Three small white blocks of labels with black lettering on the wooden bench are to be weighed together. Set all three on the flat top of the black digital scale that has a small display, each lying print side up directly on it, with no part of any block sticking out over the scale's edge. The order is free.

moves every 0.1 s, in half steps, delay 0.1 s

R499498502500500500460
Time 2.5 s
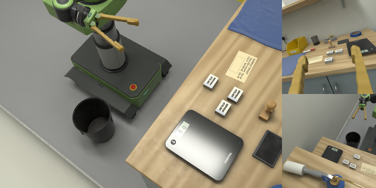C562 R475694409588512454453509412096e417576501

R507496497498502499500
R523494491498506496500
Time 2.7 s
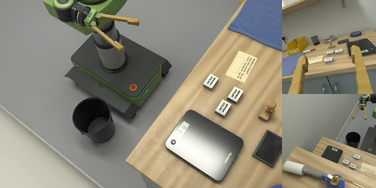C562 R475694409588512454453509412095e417576501

R546490483497510491500
R566486475496516488500
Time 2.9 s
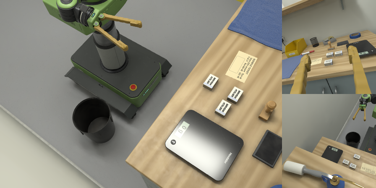C562 R479694407587510452451509413080e418576500

R576484467497520486500
R575484469499524484500
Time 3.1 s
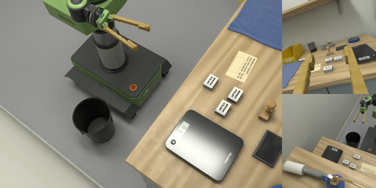C562 R487692404584505446446510417062e420576497

R571486467501526484500
R570492468505528486500
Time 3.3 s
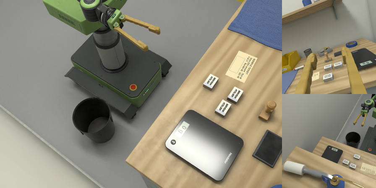C562 R493691401580502441441513420056e425577494

R566496468507528486500
R564504466512530486500
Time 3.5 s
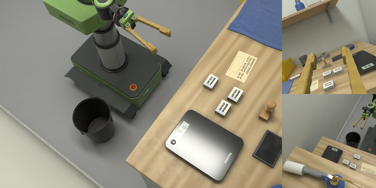C562 R502690396572498431432518429056e430578493

R563514468514532490500
R558518472517532492500
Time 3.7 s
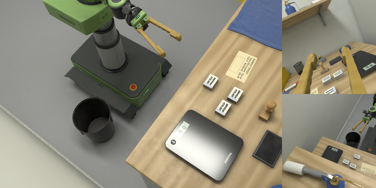C562 R509691392563499423425525438056e436579492

R551526472518534495500
R551534479518534498500
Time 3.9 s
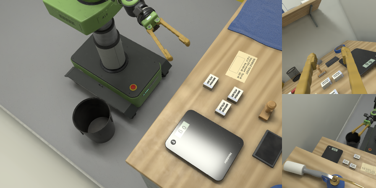C562 R514694388554503416419531450056e440580492

R550540481520532499500
R537540482520532502500
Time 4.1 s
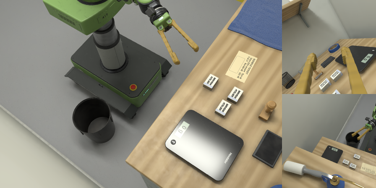C562 R520698386543508410414534462056e446581492

R535542485521532505500
R531542490523532506500
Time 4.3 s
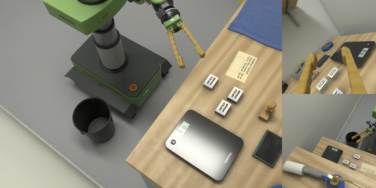C562 R525702384532515406410536475056e452582492

R527542492523532506500
R527542496523532509500
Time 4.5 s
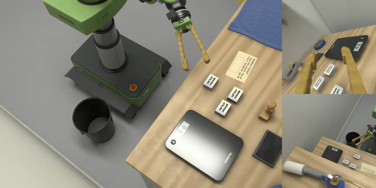C562 R528707383520524405407535489056e456584493

R526542498522532510500
R523540501522530510500
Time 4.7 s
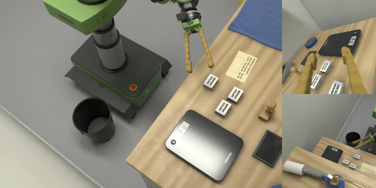C562 R530711383511530405406534500056e461585492

R523540506522530510500
R520536509522530510500
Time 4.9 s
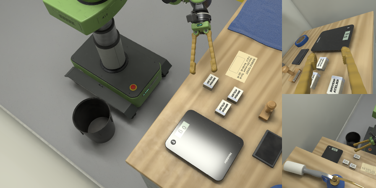C562 R534717383496539408405528516056e465587492

R525536510523530513500
R525534513523530513500
